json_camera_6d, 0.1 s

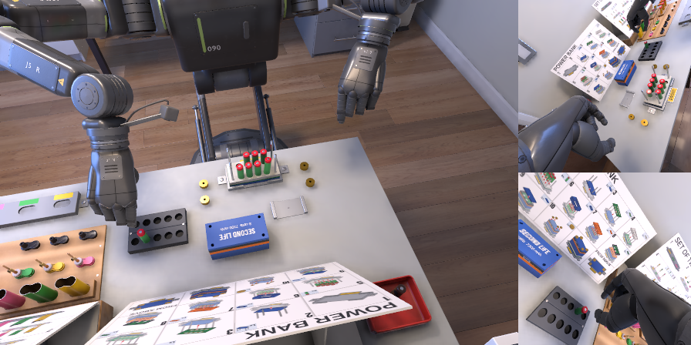R -241 78 615, -12 64 76, 21 77 -61, 11, tips 15 28 124, 15 65 126, 7 44 74, -10 40 66, -22 39 60. L 178 -128 675, 3 58 82, 37 -76 53, 15, tips 15 -26 124, 15 -68 125, 6 -43 74, -10 -40 66, -21 -39 59. Base. Camera 669, -3 -58 -82
{"right": {"position": [-0.241, 0.078, 0.615], "rotation": [0.969, -0.086, 0.231, 0.213, 0.766, -0.607], "gripper": 0.011, "thumb": [0.015, 0.028, 0.124], "index": [0.015, 0.065, 0.126], "middle": [0.007, 0.044, 0.074], "ring": [-0.010, 0.040, 0.066], "little": [-0.022, 0.039, 0.060]}, "left": {"position": [0.178, -0.128, 0.675], "rotation": [-0.927, -0.288, 0.242, 0.375, -0.763, 0.526], "gripper": 0.015, "thumb": [0.015, -0.026, 0.124], "index": [0.015, -0.068, 0.125], "middle": [0.006, -0.043, 0.074], "ring": [-0.010, -0.040, 0.066], "little": [-0.021, -0.039, 0.059]}, "base": [0.000, 0.000, 0.000]}

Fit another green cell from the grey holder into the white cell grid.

{"right": {"position": [-0.245, 0.090, 0.628], "rotation": [0.971, -0.075, 0.227, 0.202, 0.769, -0.606], "gripper": 0.011, "thumb": [0.015, 0.029, 0.124], "index": [0.016, 0.065, 0.126], "middle": [0.007, 0.044, 0.074], "ring": [-0.010, 0.040, 0.065], "little": [-0.021, 0.039, 0.059]}, "left": {"position": [0.177, -0.128, 0.675], "rotation": [-0.927, -0.288, 0.242, 0.375, -0.763, 0.526], "gripper": 0.014, "thumb": [0.015, -0.026, 0.124], "index": [0.015, -0.067, 0.125], "middle": [0.006, -0.043, 0.074], "ring": [-0.010, -0.040, 0.066], "little": [-0.021, -0.039, 0.059]}, "base": [0.000, 0.000, 0.000]}
